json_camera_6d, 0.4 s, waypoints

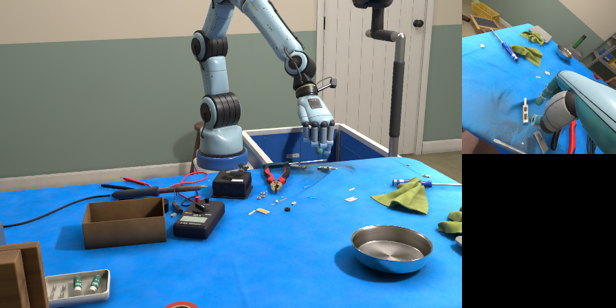R 263 -7 1479, 6 95 32, 22 30 -93, 12, tips 18 34 148, 18 76 149, 8 51 88, -12 48 78, -25 47 71. Camera 497, -3 -96 -29
{"arm": {"position": [0.263, -0.007, 1.479], "rotation": [0.974, -0.123, 0.192, 0.221, 0.296, -0.929], "gripper": 0.012, "thumb": [0.018, 0.034, 0.148], "index": [0.018, 0.076, 0.149], "middle": [0.008, 0.051, 0.088], "ring": [-0.012, 0.048, 0.078], "little": [-0.025, 0.047, 0.071]}}

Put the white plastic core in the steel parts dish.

{"arm": {"position": [0.256, -0.009, 1.486], "rotation": [0.950, -0.003, -0.311, -0.298, 0.284, -0.911], "gripper": 0.008, "thumb": [0.018, 0.035, 0.148], "index": [0.018, 0.076, 0.149], "middle": [0.008, 0.052, 0.088], "ring": [-0.012, 0.047, 0.079], "little": [-0.025, 0.046, 0.071]}}
